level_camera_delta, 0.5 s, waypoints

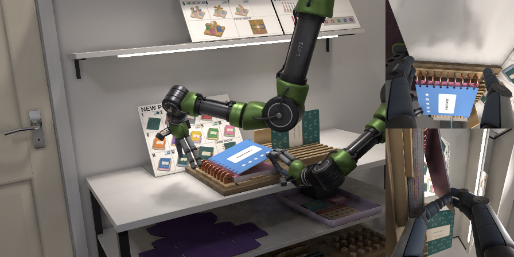R 243 418 1411, -60 -35 72, 1 -91 -42, 0, tips 0 -6 144, 12 7 146, -12 7 147. L -50 402 1410, 20 98 8, -38 0 93, 126, tips 0 75 145, 12 -74 147, -12 -74 146. Base. Camera 1295, -2 21 98, 100 8 0

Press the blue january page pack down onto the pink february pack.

R491501496501499499500t500523487i500476486m500473483 L549494521500500497500t500500500i500501500m500501500 B500500500
